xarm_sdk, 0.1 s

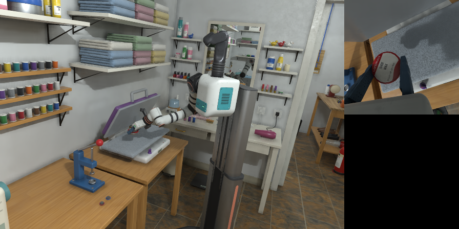R 345 -433 213, 43 -56 -71, -80 -60 -1, 70. Camera 725 1042 810, -38 -88 -30, -93 37 9
arm.set_servo_cartesian([344.9, -432.7, 213.3, -179.5, -44.8, -53.3])
arm.set_gripper_position(620)

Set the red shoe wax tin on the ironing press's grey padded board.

arm.set_servo_cartesian([308.1, -469.5, 193.9, -180.3, -44.9, -56.7])
arm.set_gripper_position(533)
